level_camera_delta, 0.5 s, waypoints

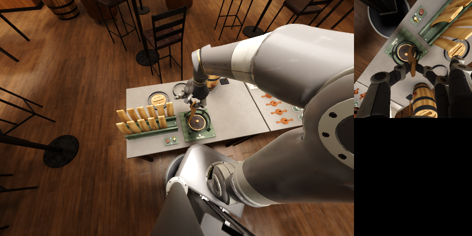R 94 570 354, -1 100 0, -78 -1 63, 9, tips 0 -17 175, 30 103 173, 0 15 178, -30 98 175. Base. Camera 917, 0 91 42, 100 0 0

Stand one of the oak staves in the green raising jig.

R612501521500426499491t500514494i500506496m500478490r500501500 B500500500
